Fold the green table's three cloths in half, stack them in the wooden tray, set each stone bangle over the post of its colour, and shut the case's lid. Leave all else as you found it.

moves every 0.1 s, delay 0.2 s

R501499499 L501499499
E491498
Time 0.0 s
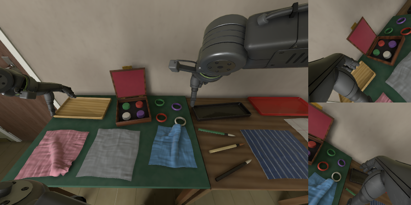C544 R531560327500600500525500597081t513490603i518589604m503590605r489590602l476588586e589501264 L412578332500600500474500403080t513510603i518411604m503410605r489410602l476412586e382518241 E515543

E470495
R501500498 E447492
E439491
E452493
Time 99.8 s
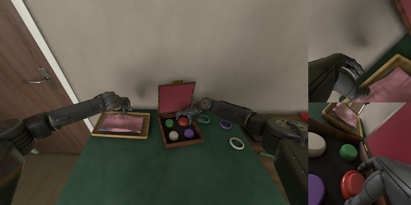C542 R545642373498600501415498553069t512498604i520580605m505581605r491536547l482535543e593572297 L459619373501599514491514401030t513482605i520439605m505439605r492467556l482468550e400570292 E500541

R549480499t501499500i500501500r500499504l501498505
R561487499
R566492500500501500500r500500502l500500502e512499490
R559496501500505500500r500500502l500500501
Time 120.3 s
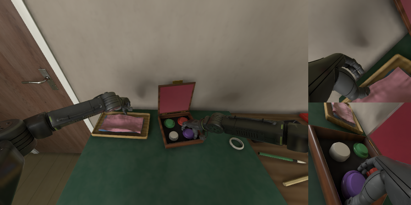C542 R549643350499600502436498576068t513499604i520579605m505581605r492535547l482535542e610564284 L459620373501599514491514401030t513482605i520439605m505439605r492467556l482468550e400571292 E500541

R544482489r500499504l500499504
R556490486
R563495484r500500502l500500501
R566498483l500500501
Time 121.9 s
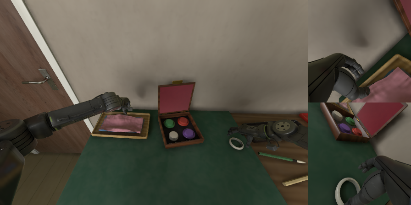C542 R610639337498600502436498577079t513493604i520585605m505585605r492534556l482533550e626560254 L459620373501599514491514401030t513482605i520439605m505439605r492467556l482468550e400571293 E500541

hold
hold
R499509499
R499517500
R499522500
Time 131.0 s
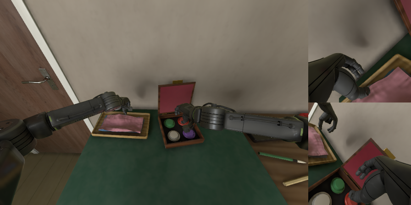C542 R530603346492595529466470589033t512516604i520562605m506562605r492534555l482533550e611560283 L459619373501599514491514401030t513482605i520439605m505439605r492467556l482468550e400571293 E500541

R504458531509511504500t501509498i500497499m500497499r500500498l500500499e489487513
R503459542t500501500i501500500m500499500r500500499l500500501
R503461550503503501500t500504500i500497500m500497500l500500499
R502461555t499497501i500500501m500500501r500500501l500500501
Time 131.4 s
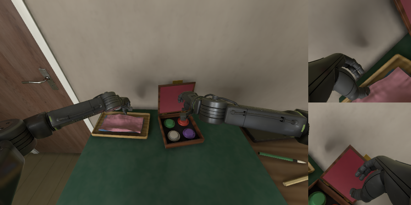C542 R531590354492591542483458589024t513522604i520558605m506559605r492534555l482533549e610557285 L459619373501599514491514401030t513482605i520439605m505439605r492467556l482468550e400570293 E500541

R501467557
R498475557i500501500m500501500e474487523
R496488553
R495501545
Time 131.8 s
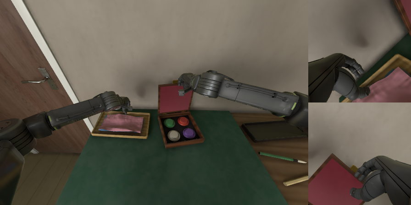C542 R532578372492590543484457589024t513521604i520558606m506558606r492534555l482533550e604552291 L459619373501599514491514401030t513482605i520439605m505439605r492467556l482468550e400570293 E500541

R496512534
R497519521
R498521511
R499517505
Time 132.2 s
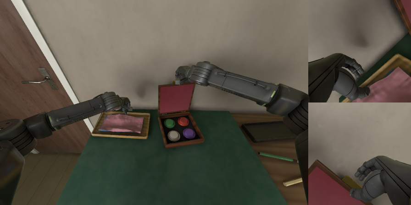C542 R531579386492590543484456589025t512520604i520558605m506558605r492534556l482533550e597551297 L459619373501599514491514401030t513482605i520439605m505439605r492467556l482468550e400571292 E500541

R499512501
R500506500
hold
hold
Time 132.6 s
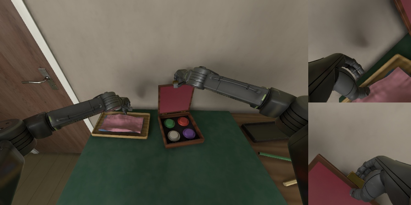C542 R530584389492590543484456588026t512520604i520558605m506558605r492534556l482533550e594555299 L459619373501599514491514401030t513482605i520439605m505439605r492467556l482468550e400571292 E500541

hold
R501500495
R501499490501500500500
R503499482
R504499476502500500500e515500489
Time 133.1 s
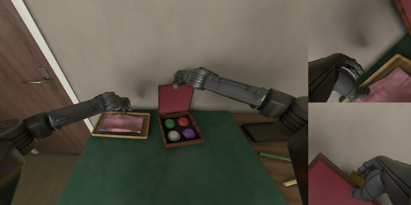C542 R530584389492590543484456588026t512520604i520558605m506558605r492534556l482533550e595555298 L459619373501599514491514401030t513482605i520439605m505439605r492467556l482468550e400571292 E500541

R505499470502500501500
R506500466503500501500
R506503461503499501500
R507505457504498501500
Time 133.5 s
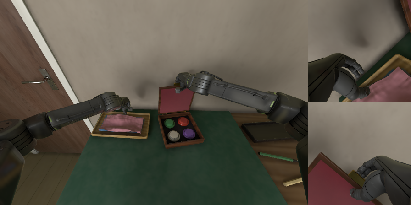C542 R531584381492589545484454587026t512520604i520559605m506559605r492534556l482533550e599555295 L459619373501599514491514401030t513482605i520439605m505439605r492467556l482468550e400571292 E500541

R508509452505495501500
R508514449505491501500e528509468
R508519449505487501500
R508524450504485501500
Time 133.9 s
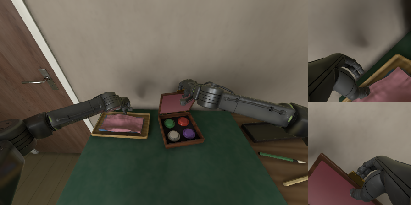C542 R534586368490586550482449584026t512520604i520559605m506559605r492534556l482533550e607558288 L459619373501599514491514401030t513482605i520439605m505439605r492467556l482468550e400571292 E500541

R507530453504484502500
R506534456504484502500
R506539459504483502500
R505542462504483502500
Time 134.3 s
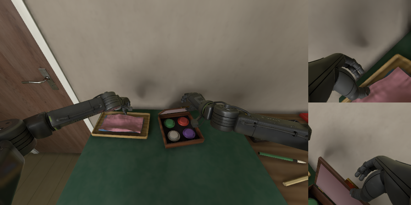C542 R536594353480583552470444578026t512520605i520559605m506559605r492534556l482533550e616562276 L459619373501599514491514401030t513482605i520439605m505439605r492467556l482468550e400571293 E500541

R505545465504484502500
R505547469504486502500
R504549473503488502500
R503549477503490502500e500524483
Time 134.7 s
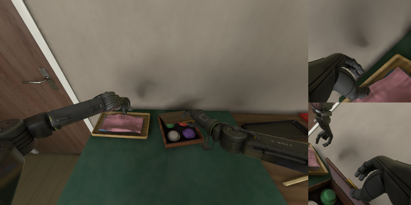C542 R537607341469580552459440568026t512520605i520559605m506559605r492534556l482533550e622567264 L459619373501599514491514401030t513482605i520439605m505439605r492467556l482468550e400571293 E500541

R503546482503492502500e498523487
R502541486503494502500t500501500
R501534489
R501529492502497501500
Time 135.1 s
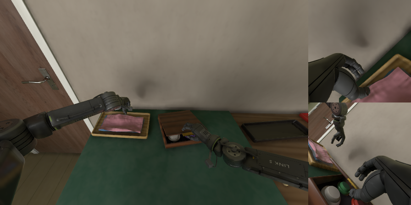C542 R538622334462577551454436562027t513519605i520559605m506559605r492534556l482533550e622574258 L459619373501599514491514401030t513482605i520439605m505439605r492467556l482468550e400571293 E500541

R501524495502498501500
R500522497502498501500
R500520498501498501500t500502499
R500519498501498501500
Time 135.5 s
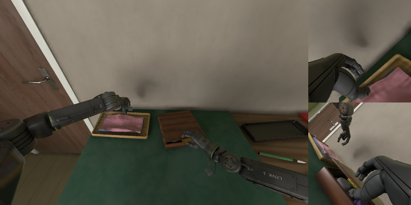C542 R539632332459575551453434559027t513519605i520559605m506559605r492534556l482533550e621581255 L459619373501599514491514401030t513482605i520439605m505439605r492467556l482468550e400571293 E500541

R500515498
R500511499
Rt500501500
hold
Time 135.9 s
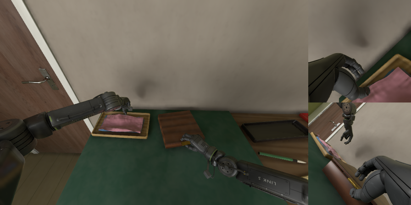C542 R539638332457574551452433557026t513520604i520559605m506559605r492534556l482533550e619585255 L459619373501599514491514401030t513482605i520439605m505439605r492467556l482468550e400571293 E500541

Rt500499501
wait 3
R500499496t500495500i500505500m500505500
R501498493t500489500i500511500m500511500
R502495488499500499500t500489500i500511500m500511500
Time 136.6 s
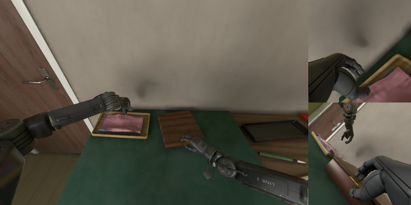C542 R539639332457574551452433557026t513520605i520559605m506559605r492534556l482533550e619586255 L459619373501599514491514401030t513482605i520439605m505439605r492467556l482468550e400571293 E500541

R502489485498500498500m500508500
R501478486495500495500
R501468488492500493500
R499460491489500491500
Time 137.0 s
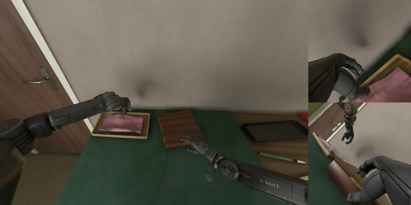C542 R539638329458575551452434558047t513510605i520569605m506569605r492534556l482533550e620584253 L459619373501599514491514401030t513482605i520439605m505439605r492467556l482468550e400571293 E500541

R499458492488500490500
R499464493489499491500
R500473494491499493500
R500484495
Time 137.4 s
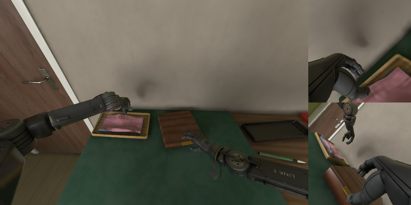C541 R540627326465583543447444564049t513509605i520570605m506571605r492534556l482533550e624573254 L459619373501599514491514401030t513482605i520439605m505439605r492467556l482468550e400571293 E500541

hold
hold
hold
hold
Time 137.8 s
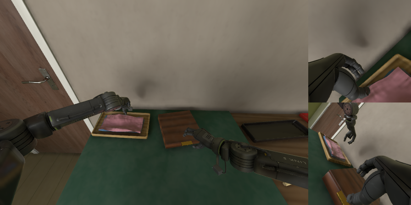C541 R540620324470588537443453567049t513509605i520570605m506571605r492534556l482533550e625566255 L459619373501599514491514401030t513482605i520439605m505439605r492467556l482468550e400571293 E500541

hold
hold
hold
hold
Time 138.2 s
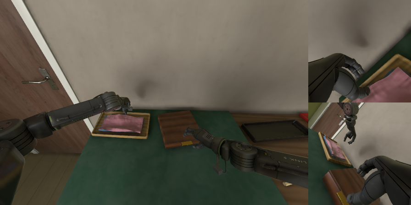C542 R540620324470588536443453567049t513509605i520570605m506571605r492534556l482533550e625565255 L459619373501599514491514401030t513482605i520439605m505439605r492467556l482468550e400571293 E500541

hold
hold
hold
hold
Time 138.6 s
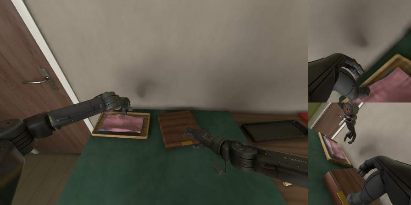C542 R540620324470588536443453567049t513509605i520570605m506571605r492534556l482533550e625566255 L459619373501599514491514401030t513482605i520439605m505439605r492467556l482468550e400571293 E500541

done
